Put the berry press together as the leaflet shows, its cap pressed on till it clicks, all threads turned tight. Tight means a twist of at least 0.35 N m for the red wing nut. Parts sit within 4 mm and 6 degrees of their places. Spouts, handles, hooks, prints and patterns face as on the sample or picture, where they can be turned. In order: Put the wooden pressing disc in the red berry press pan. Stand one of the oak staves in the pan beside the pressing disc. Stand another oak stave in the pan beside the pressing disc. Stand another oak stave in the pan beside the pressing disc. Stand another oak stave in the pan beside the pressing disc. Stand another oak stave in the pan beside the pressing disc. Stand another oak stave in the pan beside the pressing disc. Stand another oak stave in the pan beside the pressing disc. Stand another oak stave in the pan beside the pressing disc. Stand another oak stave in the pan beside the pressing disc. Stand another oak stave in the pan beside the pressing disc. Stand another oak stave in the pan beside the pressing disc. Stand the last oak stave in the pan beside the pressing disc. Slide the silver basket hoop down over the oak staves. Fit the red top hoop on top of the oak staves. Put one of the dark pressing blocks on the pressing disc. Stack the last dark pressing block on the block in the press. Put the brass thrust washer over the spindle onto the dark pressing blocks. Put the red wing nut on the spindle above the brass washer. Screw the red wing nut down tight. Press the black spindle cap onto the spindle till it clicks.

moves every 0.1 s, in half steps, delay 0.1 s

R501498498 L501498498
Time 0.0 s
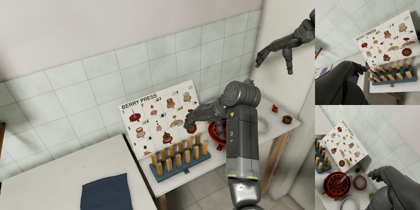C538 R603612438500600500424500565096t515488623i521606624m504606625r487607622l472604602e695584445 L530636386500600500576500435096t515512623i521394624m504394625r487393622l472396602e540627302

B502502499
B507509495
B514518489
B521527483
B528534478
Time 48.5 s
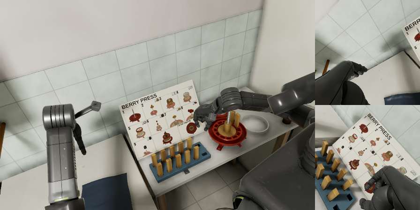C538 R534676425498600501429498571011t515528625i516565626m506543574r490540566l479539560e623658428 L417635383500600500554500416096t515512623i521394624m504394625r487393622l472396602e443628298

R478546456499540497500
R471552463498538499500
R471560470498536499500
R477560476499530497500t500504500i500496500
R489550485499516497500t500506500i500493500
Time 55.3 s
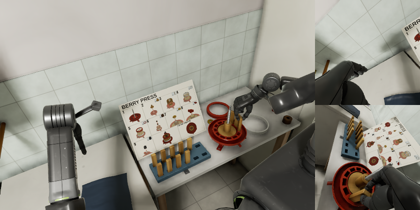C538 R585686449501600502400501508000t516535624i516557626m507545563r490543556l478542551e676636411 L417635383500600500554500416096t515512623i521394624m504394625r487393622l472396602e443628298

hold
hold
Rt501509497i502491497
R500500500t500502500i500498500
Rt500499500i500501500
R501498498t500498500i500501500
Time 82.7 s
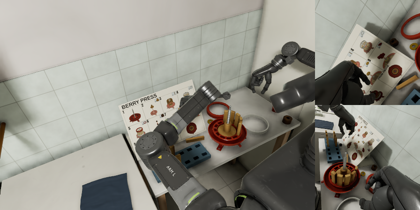C538 R609662469489595470406500534012t515528624i515566625m507544574r490540566l479539560e677625412 L524673443473596495522501403011t515471624i515435626m506456574r490460566l479461560e487635365

L536602518498508506500
L534604517499508504500
L533598515499508504500
L531592514500508504500
L524570509500506504500
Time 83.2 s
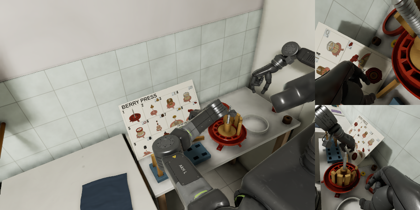C538 R609662469489595470406500534012t515528624i515566625m507544574r490540566l479539560e677625412 L533699448468595495515500401011t515471624i515435626m506456574r490460566l479461560e500645368

L515546506
L508522501
hold
hold
hold
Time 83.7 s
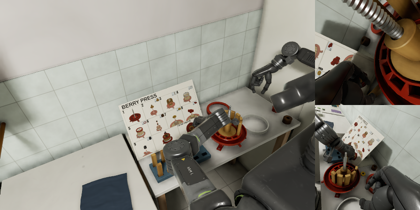C538 R609662469489595470406500534012t515528624i515566625m507544574r490540566l479539560e677625412 L536708450467594495514500401011t515471624i515435626m506456574r490460566l479461560e504649368

hold
hold
L497496497
R498498495 L495496496
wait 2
L499498497
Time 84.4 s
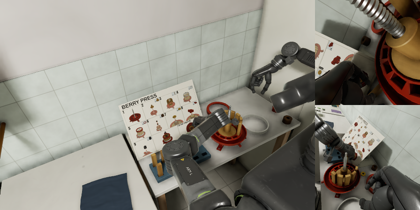C538 R609662469489595470406500534012t515528624i515566625m507544574r490540566l479539560e677625412 L535708449467594495514500401011t515471624i515435626m506456574r490460566l479461560e503649368

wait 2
R499496497 L500502496
L500508496499502502500
L502510494
L501510496
L501510496
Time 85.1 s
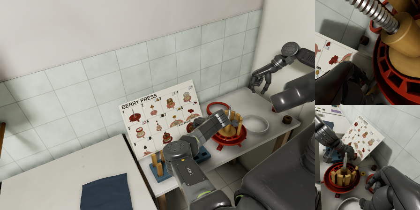C538 R609662469489595470406500534012t515528624i515566625m507544574r490540566l479539560e677625412 L536710449466594495513500401011t515471624i515435626m506456574r490460566l479461560e504650367

L500510496
L501510496
L499510497
L501510498
L499508497
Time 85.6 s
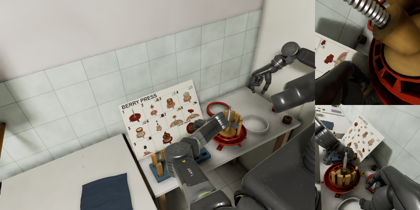C538 R609662469489595470406500534012t515528624i515566625m507544574r490540566l479539560e677625412 L536714449466594495513500401011t515471624i515435626m506456574r490460566l479461560e505651367

L499508497
L499508497e510516495
L501506498e510514497
L501502496
hold
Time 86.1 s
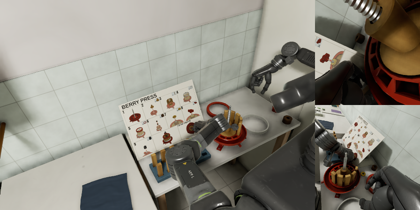C538 R609662469489595470406500534012t515528624i515566625m507544574r490540566l479539560e677625412 L536716449466594495513500401011t515471624i515435626m506456574r490460566l479461560e506654366

hold
hold
Lt500494500i500505500
hold
Lt500494500i500506500
Lt500495500i501506500
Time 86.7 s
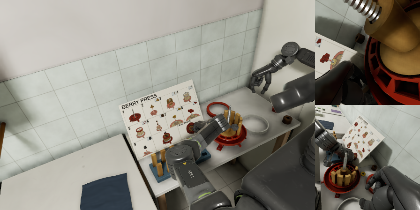C538 R609662469489595470406500534012t515528624i515566625m507544574r490540566l479539560e677625412 L536716449466594495513500401003t515466625i515440626m506456574r490460566l479461560e505654366

Lt500495500i501506500
Lt501497499i501505499l500500499
Lt501489496i502512495m500500498r500500498l500500498
Lt502482493i503518492m500500497r500500497l501500497
Lt502479492i503519492m500500497r500500497
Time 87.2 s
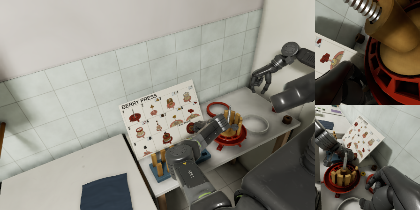C538 R609662469489595470406500534012t515528624i515566625m507544574r490540566l479539560e677625412 L536716449466594495513500401000t515464624i516443625m506456573r490460565l479461558e505654366

Li503519492m500500497r500500497l501499497
Lm500500497r500500497
Lm500500497r500500497l500500498
Lm500500497r500500497l500500498
hold
Lm500500497r500499497l500499498
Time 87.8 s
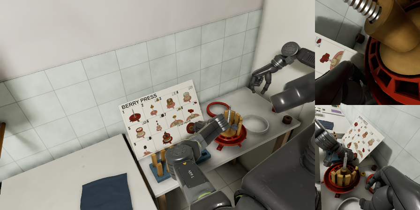C538 R609662469489595470406500534012t515528624i515566625m507544574r490540566l479539560e677625412 L536716449466594495513500401000t515464624i516443625m506456567r490460559l479460553e505654366

hold
hold
L499484497t503480492m500500497r500499498l500499498
L499470497501498498500
L500452500504498491500
L503444499507496481500m500499499r499498499
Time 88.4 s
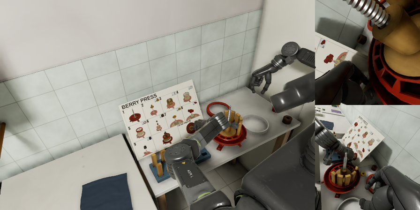C538 R609662469489595470406500534012t515528624i515566625m507544574r490540566l479539560e677625412 L536711449468595496514500401000t515464624i516443625m506456563r490458556l478458551e503652366

L502444501509496471500
L502448501509494465500
L502452501510494463500e457486488
L504452500512494462500e457478490
L504452501511494464500e460486487
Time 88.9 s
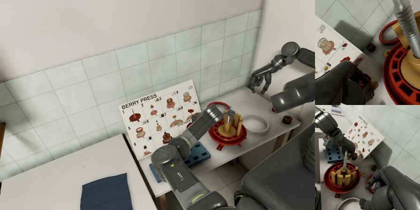C538 R609662469489595470406500534012t515528624i515566625m507544574r490540566l479539560e677625412 L538698450496600503519504402000t515464624i516443625m506455563r490457556l478458551e492649363

L506454502511494464500e468502482
L506456502510494461500
L508458501512494462500
L507462503512494462500
L511466504511494464500
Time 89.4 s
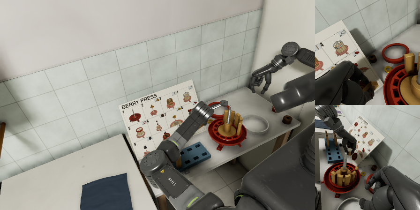C538 R609662469489595470406500534012t515528624i515566625m507544574r490540566l479539560e677625412 L541688452528595514526507404000t515464624i516443625m506455563r490457556l478458551e485652358

L515468506510494463500
L517474506510494463500
L519476507512494462500
L521480508512494462500e506530485
L524486509512494462500e511530489
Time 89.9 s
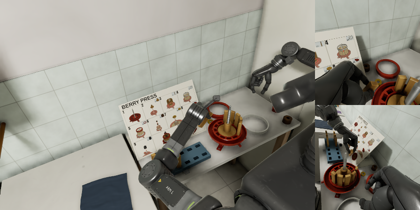C538 R609662469489595470406500534012t515528624i515566625m507544574r490540566l479539560e677625412 L547681454556579524533506406000t515464624i516443625m506455563r490457556l478458551e485659354

L527492512511494464500
L533498515511494464500
L537498516512494462500
L539502517512494462500
L537504516512494462500
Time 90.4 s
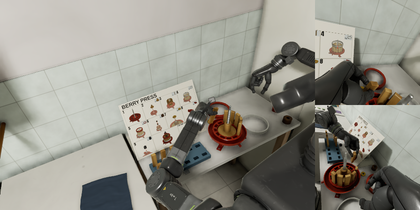C538 R609662469489595470406500534012t515528624i515566625m507544574r490540566l479539560e677625412 L556680459577555534539503408000t515464624i516443625m506455563r490457556l478458551e491669351

L536506513511494466500e537528497
L530508511509496471500e528516500
L521516508507498481500e518506503
L510520502504498491500e510504502
L503514499
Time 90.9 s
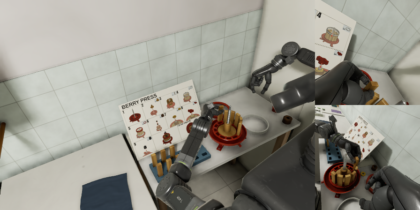C538 R609662469489595470406500534012t515528624i515566625m507544574r490540566l479539560e677625412 L563682462585535539542501409000t515464624i516443625m506455563r490457556l478458551e497673351

L499504497
hold
hold
L499500497500498500500
L499504497499496497500
L499508497499496497500e507504498
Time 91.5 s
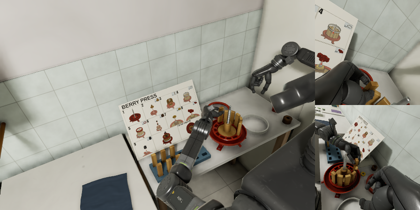C538 R609662469489595470406500534012t515528624i515566625m507544574r490540566l479539560e677625412 L563684462585535541543500410000t515464624i516443625m506455563r490457556l478458551e498674350

L499510497e501498503
L498510499e501496503
L499510497e504500501
L499508497e504500501
L499510497e501500503
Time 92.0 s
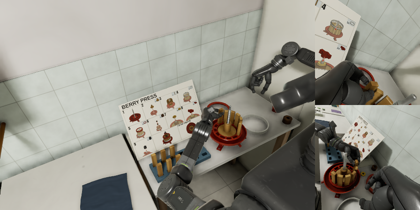C538 R609662469489595470406500534012t515528624i515566625m507544574r490540566l479539560e677625412 L563687463584534541544499410000t515464624i516443625m506455563r490457556l478458551e498674350

L499510497e501498503
L499510497e501498503
L499508497e501498503
L499510497e501498503
L499508497e501496503
